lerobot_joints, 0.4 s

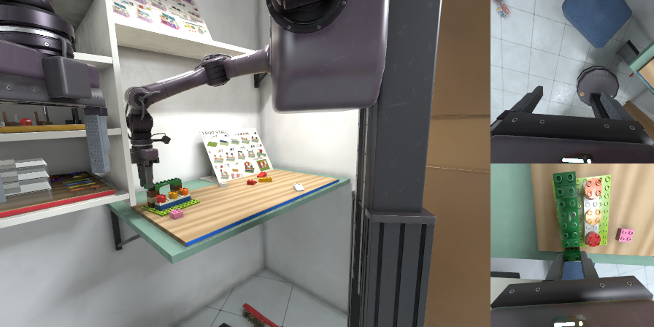R joints 89 20 -112 63 -69 9 72, 586 -154 109, 0 0 -100, -89 46 0, 30. L joints -8 114 5 130 -71 16 136, 348 351 259, 0 0 -100, 0 -100 0, 110. Torso joints 803. Base. Camera 100 560 308, 19 -97 -17, -98 -19 -4
{"right_j1.pos": 88.8, "right_j2.pos": 19.9, "right_j3.pos": -112.0, "right_j4.pos": 62.8, "right_j5.pos": -69.0, "right_j6.pos": 8.8, "right_j7.pos": 72.3, "right_grip.pos": 28, "left_j1.pos": -8.4, "left_j2.pos": 114.2, "left_j3.pos": 5.2, "left_j4.pos": 129.9, "left_j5.pos": -71.1, "left_j6.pos": 15.6, "left_j7.pos": 135.5, "left_grip.pos": 100, "t1.pos": 803.5, "forward.pos": 0.0, "left.pos": 0.0, "turn_left.pos": 0.0}

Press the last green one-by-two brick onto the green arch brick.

{"right_j1.pos": 88.6, "right_j2.pos": 20.5, "right_j3.pos": -112.1, "right_j4.pos": 63.4, "right_j5.pos": -68.8, "right_j6.pos": 8.5, "right_j7.pos": 72.2, "right_grip.pos": 0, "left_j1.pos": -8.5, "left_j2.pos": 114.2, "left_j3.pos": 5.2, "left_j4.pos": 130.0, "left_j5.pos": -71.1, "left_j6.pos": 15.6, "left_j7.pos": 135.5, "left_grip.pos": 100, "t1.pos": 803.4, "forward.pos": 0.0, "left.pos": 0.0, "turn_left.pos": 0.0}
